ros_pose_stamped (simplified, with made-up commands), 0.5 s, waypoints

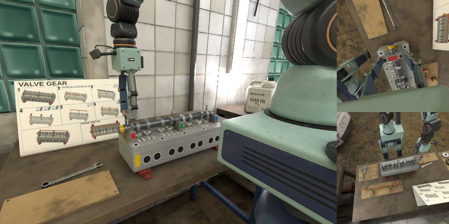R 424 218 1020, 0 -1 -100, 100 0 0, 71. Base. Camera -89 393 1159, 81 -52 -27, -53 -85 2
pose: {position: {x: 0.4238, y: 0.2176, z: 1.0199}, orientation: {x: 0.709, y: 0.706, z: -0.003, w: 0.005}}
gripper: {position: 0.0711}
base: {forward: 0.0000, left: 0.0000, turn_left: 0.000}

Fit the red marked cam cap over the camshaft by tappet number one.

pose: {position: {x: 0.4243, y: 0.2191, z: 1.0150}, orientation: {x: 0.708, y: 0.706, z: -0.001, w: 0.004}}
gripper: {position: 0.0614}
